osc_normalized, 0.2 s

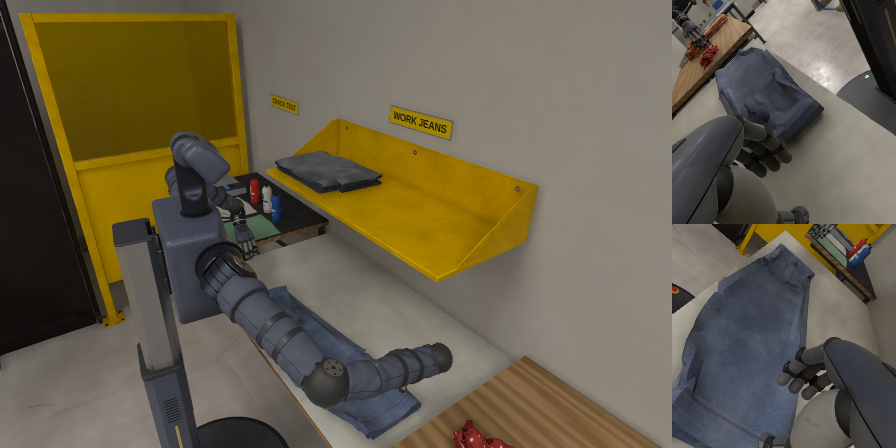R 448 -391 905, -1 11 -99, -12 99 11, 48, tips 15 15 124, 21 78 125, 4 79 125, -13 79 122, -28 81 109. L 279 504 874, -1 -14 -99, 5 99 -14, 44, tips 15 -18 124, 21 -76 125, 4 -76 125, -13 -77 121, -28 -79 109. Base. Camera -91 -1075 1832, 41 79 -45, 89 -46 1

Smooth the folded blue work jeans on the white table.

[-0.003, -0.005, -0.100, 0.000, 0.000, 0.000, -0.01, 0.000, 0.000, 0.000, 0.000, 0.000, 0.000, 0.000, 0.000, 0.000, 0.000, 0.000, 0.000, 0.000, 0.000, 0.000, -0.003, -0.002, 0.003, 0.000, 0.000, 0.000, 0.08, 0.000, 0.000, 0.000, 0.000, 0.000, 0.000, 0.000, 0.000, 0.000, 0.000, 0.000, 0.000, 0.000, 0.000, 0.000, 0.000, 0.000, 0.000]
